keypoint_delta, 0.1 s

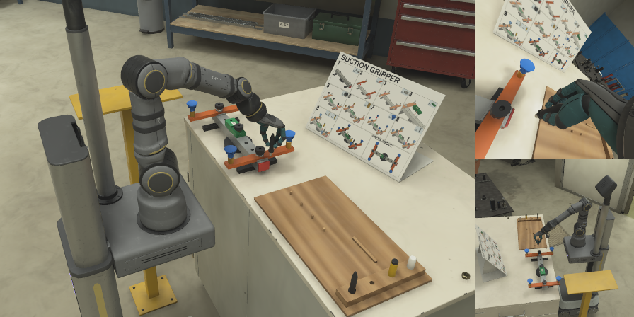R 109 841 1283, 0 100 -1, 100 0 8, 8, tips 13 27 104, 21 46 106, 5 48 106. Base. Camera 1885, 0 57 82, 100 -1 0

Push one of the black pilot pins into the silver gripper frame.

R469499562508501501493501500t501504499i499496498m500500500 B500500500
